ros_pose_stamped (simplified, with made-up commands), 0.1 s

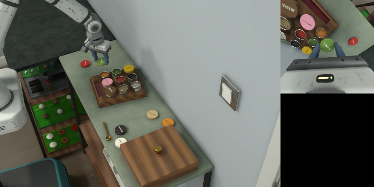R 560 94 115, 9 9 -99, -71 71 0, 49. Base. Camera 319 -1281 1186, 22 70 -68, 94 -33 -4
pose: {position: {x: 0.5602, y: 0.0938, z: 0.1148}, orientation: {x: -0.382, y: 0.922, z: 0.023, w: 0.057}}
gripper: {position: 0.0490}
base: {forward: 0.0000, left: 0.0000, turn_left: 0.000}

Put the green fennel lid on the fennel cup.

pose: {position: {x: 0.6029, y: 0.0672, z: 0.1124}, orientation: {x: -0.370, y: 0.926, z: 0.026, w: 0.075}}
gripper: {position: 0.0371}
